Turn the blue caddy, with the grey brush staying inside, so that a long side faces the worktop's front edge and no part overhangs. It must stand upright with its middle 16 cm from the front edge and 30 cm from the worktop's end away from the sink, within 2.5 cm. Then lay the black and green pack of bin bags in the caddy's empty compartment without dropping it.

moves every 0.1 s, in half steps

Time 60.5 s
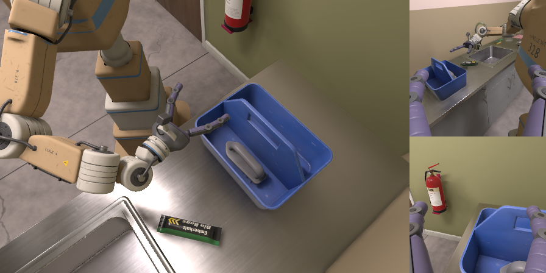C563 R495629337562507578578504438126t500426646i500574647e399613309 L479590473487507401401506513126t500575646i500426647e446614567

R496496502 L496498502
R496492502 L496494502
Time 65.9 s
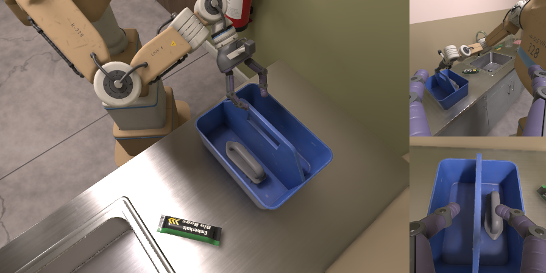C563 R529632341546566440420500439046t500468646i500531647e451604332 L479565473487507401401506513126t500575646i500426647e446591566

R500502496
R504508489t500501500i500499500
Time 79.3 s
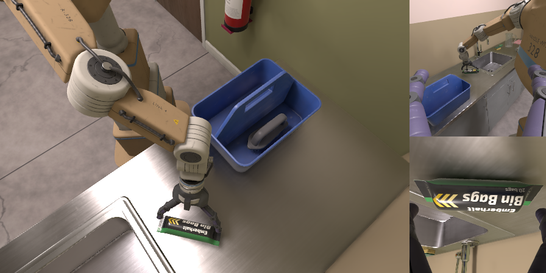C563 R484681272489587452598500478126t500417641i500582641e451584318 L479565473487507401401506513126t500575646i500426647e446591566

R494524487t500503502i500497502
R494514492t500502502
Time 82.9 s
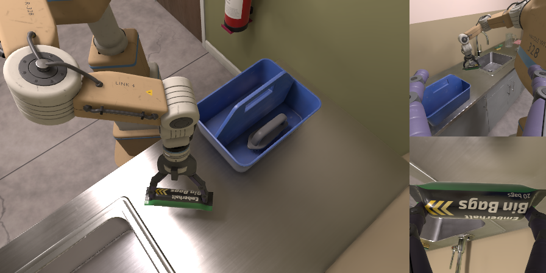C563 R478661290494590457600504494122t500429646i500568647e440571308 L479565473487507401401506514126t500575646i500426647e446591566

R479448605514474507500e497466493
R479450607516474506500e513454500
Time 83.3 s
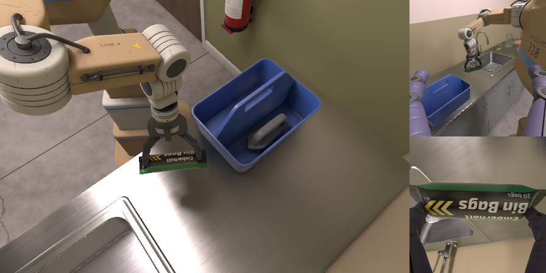C563 R475651312498594466599507514122t500429646i500568647e440562307 L479565473487507401401506514126t500575646i500426647e446591566

R498460609512474507500e551456525 Le504498498
R511466612511472506500e566456537
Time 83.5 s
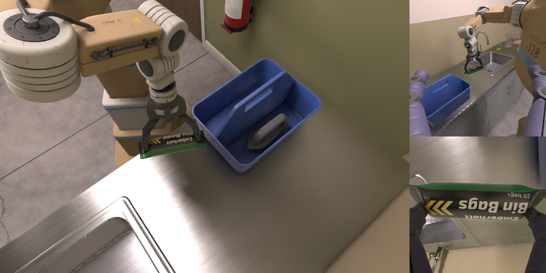C563 R475648324500595470597508524122t500429646i500568647e445557309 L479565473487507401401506514126t500575646i500426647e446591566

R525474610511472504500e577452550
R539484603507472501500e584458567
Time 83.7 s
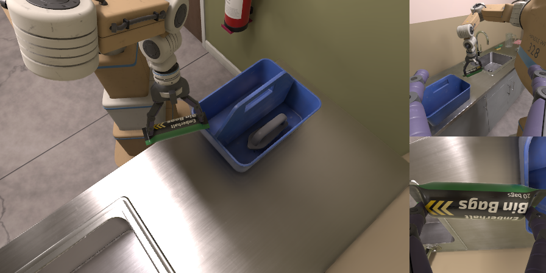C563 R478646335502596473594508534122t500429646i500568647e452553314 L479565473487507401401506513126t500575646i500426647e446591566

R555490603506472499500e584470576
R565500596503476496500e579488578
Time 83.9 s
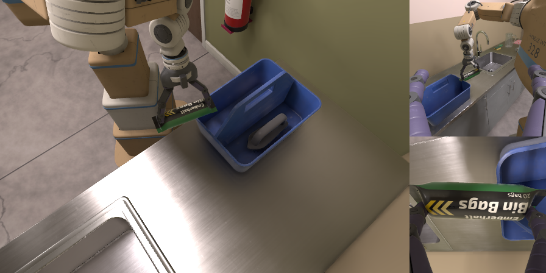C563 R485646345505597474590507543122t500429646i500568647e461549322 L479566473487507401401506513126t500575646i500426647e446591566

R573508585502478495500e567502577
R582516576501480493500e560510576
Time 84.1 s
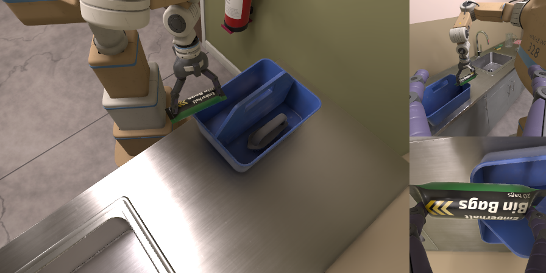C563 R493648354509596475587505550122t500429646i500568647e469549330 L479566473487507401401506513126t500575646i500426647e446591566

R584520567498482492500e551516576
R584528558498484490500
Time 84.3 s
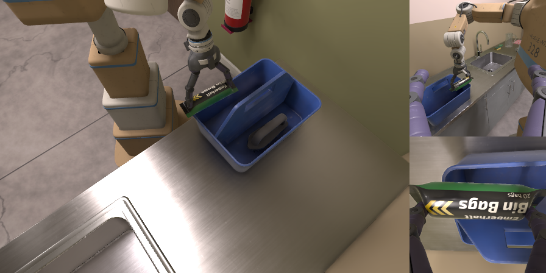C563 R503650361513596475583503555122t500429646i500568647e475551338 L479566473487507401401506513126t500575646i500426647e446591566

R579540547498484490500
R571554533498488492500
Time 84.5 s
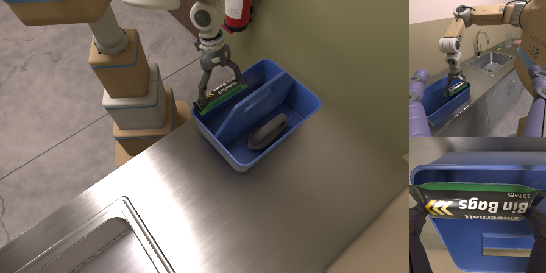C563 R512655366517595475580502559122t500429646i500568647e478554345 L479565473487507401401506513126t500575646i500426647e446591566

R557568518497492493500
R538574502497494495500
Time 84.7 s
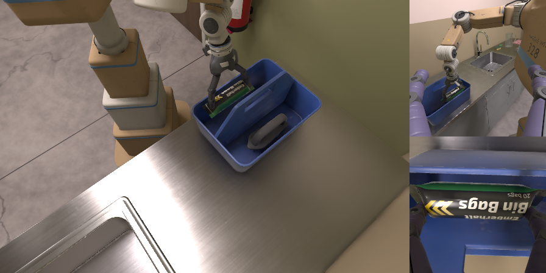C563 R517663367519595474579501561122t500429646i500568647e481560351 L479566473487507401401506513126t500575646i500426647e446591566

R525576493
R514568487e493564510
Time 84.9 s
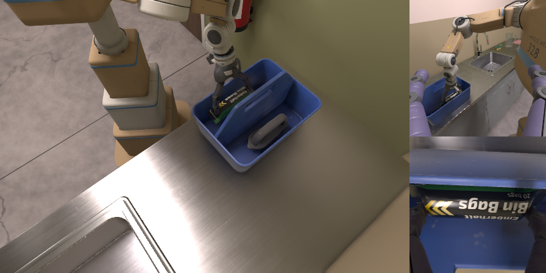C563 R520672367519595474578501562122t500429646i500568647e481566354 L479566473487507401401506513126t500575646i500426647e446591566

R505556487
R500544487
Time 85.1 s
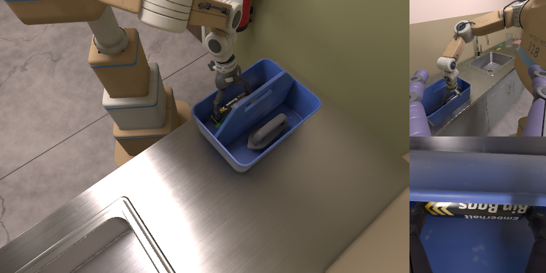C563 R520678366520595474578501562122t500429646i500568647e480572355 L479566473487507401401506513126t500575646i500426647e446591566

R499534494
R500526496
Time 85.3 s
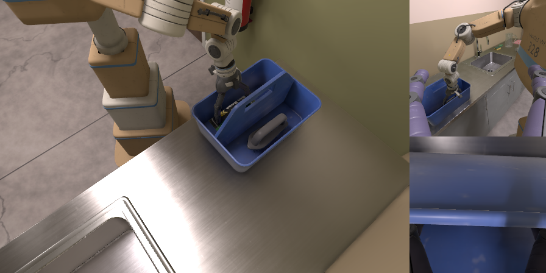C563 R521681365520595474578501562122t500429646i500568647e480576356 L479566473487507401401506513126t500575646i500426647e446591566

R498520496
hold
